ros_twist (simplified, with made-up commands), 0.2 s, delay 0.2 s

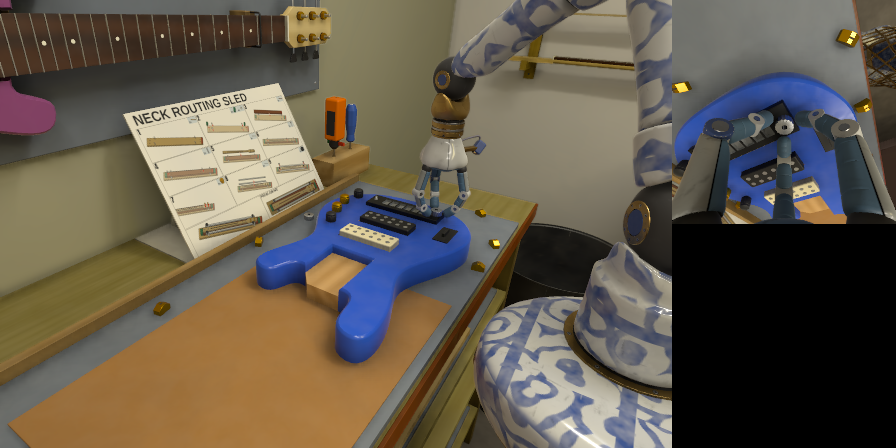R 419 -244 83, -1 1 -100, -53 85 2, 30, tips 0 -23 146, 20 12 146, -20 12 146. Base. Camera 139 558 459, 49 -75 -45, -83 -56 3

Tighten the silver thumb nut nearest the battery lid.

twist: {linear: {x: 0.000, y: -0.001, z: -0.014}, angular: {x: 0.02, y: -0.03, z: 0.65}}
gripper: {position: 0.030}
thumb: {thumb_x: 0.000, thumb_y: 0.000, thumb_z: 0.000}
index: {index_x: 0.000, index_y: 0.000, index_z: 0.000}
middle: {middle_x: 0.000, middle_y: 0.000, middle_z: 0.000}
cmd_vel: {linear: {x: 0.000, y: 0.000}, angular: {z: 0.00}}
